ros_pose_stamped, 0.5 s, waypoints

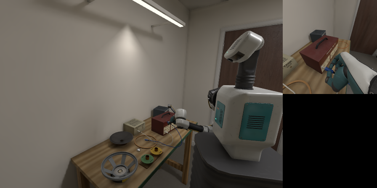R 277 -428 158, 54 -25 -80, -42 -91 0, 0, tips 18 35 106, 19 55 108, 6 45 63, -10 43 56, -22 42 51. Base. Camera 328 620 646, 17 -96 -22, -98 -18 0
pose: {position: {x: 0.2775, y: -0.4282, z: 0.1584}, orientation: {x: 0.927, y: -0.205, z: 0.308, w: 0.065}}
gripper: {position: 0.0000}
thumb: {thumb_x: 0.0178, thumb_y: 0.0352, thumb_z: 0.1064}
index: {index_x: 0.0186, index_y: 0.0552, index_z: 0.1081}
middle: {middle_x: 0.0063, middle_y: 0.0448, middle_z: 0.0631}
ring: {ring_x: -0.0100, ring_y: 0.0425, ring_z: 0.0558}
little: {little_x: -0.0219, little_y: 0.0421, little_z: 0.0510}
base: {forward: 0.0000, left: 0.0000, turn_left: 0.000}

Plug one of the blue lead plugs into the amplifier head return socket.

pose: {position: {x: 0.2107, y: -0.4724, z: 0.0673}, orientation: {x: 0.948, y: -0.253, z: 0.184, w: 0.052}}
gripper: {position: 0.0001}
thumb: {thumb_x: 0.0184, thumb_y: 0.0461, thumb_z: 0.1014}
index: {index_x: 0.0216, index_y: 0.0432, index_z: 0.0992}
middle: {middle_x: 0.0063, middle_y: 0.0448, middle_z: 0.0632}
ring: {ring_x: -0.0105, ring_y: 0.0421, ring_z: 0.0564}
little: {little_x: -0.0213, little_y: 0.0417, little_z: 0.0514}
base: {forward: 0.0003, left: 0.0000, turn_left: 0.000}
